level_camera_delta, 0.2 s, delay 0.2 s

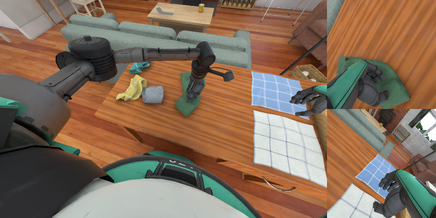R 501 381 203, 0 100 1, 26 -1 97, 40, tips 15 19 124, 21 74 125, 4 74 125, -12 75 121, -28 77 109. L 120 456 296, -40 82 -42, -56 -58 -59, 29, tips 15 -25 124, 21 -69 125, 4 -68 125, -12 -68 122, -28 -71 109. Base. Head 15 55. Camera 1277, -3 88 47, 100 3 0

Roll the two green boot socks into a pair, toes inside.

R500500500500500500499t500500500i500500500r500500500l500500500 L504500504508500491499t500500500i500500500m500499500r500500500l500500500 B500500500
